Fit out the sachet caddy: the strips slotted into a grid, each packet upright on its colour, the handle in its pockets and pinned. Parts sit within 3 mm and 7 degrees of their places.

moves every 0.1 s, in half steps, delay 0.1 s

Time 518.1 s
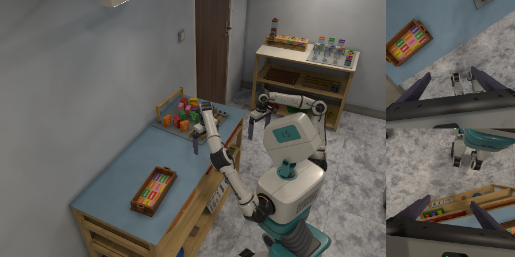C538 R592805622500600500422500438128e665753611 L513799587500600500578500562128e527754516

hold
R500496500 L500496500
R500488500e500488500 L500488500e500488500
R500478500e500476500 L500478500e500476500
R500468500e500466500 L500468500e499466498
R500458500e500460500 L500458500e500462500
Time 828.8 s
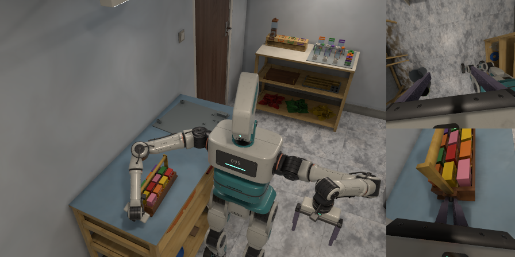C538 R419863530489577563584542464014e430770551 L610778431500600500413500549128e668745464

hold
hold
hold
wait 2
R493492483
R488478466
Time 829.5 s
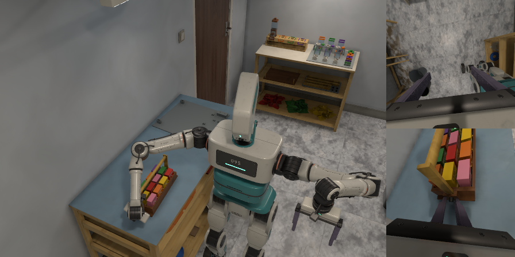C538 R419862530489577563583542464026e430770551 L610778431500600500413500549128e668745464

R492460467494502500500
R499444475484506501500
R504430480479508500500
R506422479477508499500
R506424477477506499500
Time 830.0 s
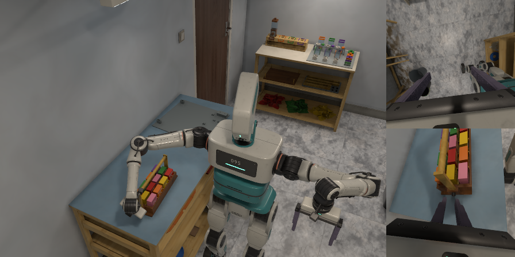C538 R418848522491584554582537456026e429764554 L610778431500600500413500549128e668745464

R504432480480506497500
R502450485487504498500
R502470491491502498500
R501486496
hold
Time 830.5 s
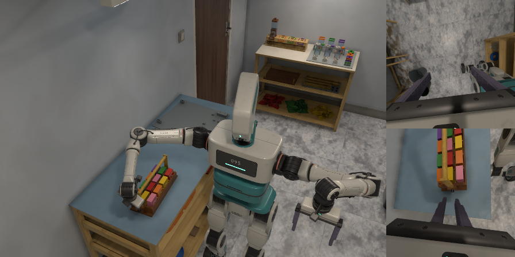C538 R419834518494591541581528448026e428758564 L610778431500600500413500549128e668745464

hold
hold
hold
hold
hold
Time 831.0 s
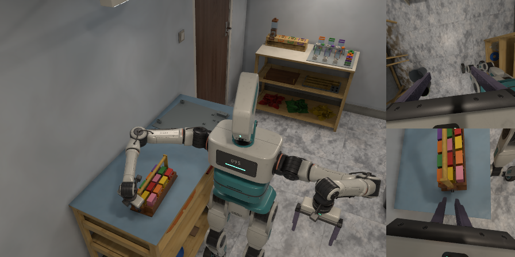C538 R419834518494591541581528448026e428757564 L610778431500600500413500549128e668745464

hold
hold
hold
hold
hold
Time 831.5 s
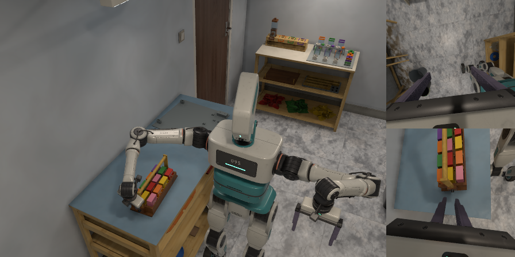C538 R419834518494591541581528448026e428757564 L610778431500600500413500549128e668745464

done
